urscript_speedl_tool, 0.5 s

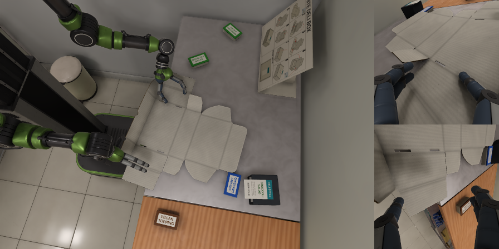R -245 994 180, 54 82 -20, 76 -58 -31, 126, tips 0 -75 145, 12 74 146, -12 74 146. L -81 1049 527, 44 54 -71, -89 32 -31, 89, tips 0 53 146, 12 -53 147, -12 -52 147. Base. Camera 1084, -2 94 34, 100 2 0

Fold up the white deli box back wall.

speedl(in_tool([-0.035, -0.053, 0.054, -0.03, -0.01, 0.03]), a=5) # right
rq_move(0) # right
set_thumb([0.000, 0.000, 0.000]) # right
set_index([0.000, 0.000, 0.000]) # right
set_middle([0.000, 0.000, 0.000]) # right
speedl(in_tool([0.001, 0.001, -0.001, 0.00, 0.00, 0.00]), a=5) # left
rq_move(82) # left
set_thumb([0.000, 0.000, -0.002]) # left
set_index([0.000, 0.000, 0.000]) # left
set_middle([0.000, 0.000, 0.000]) # left
set_base([0.000, 0.000, 0.000])
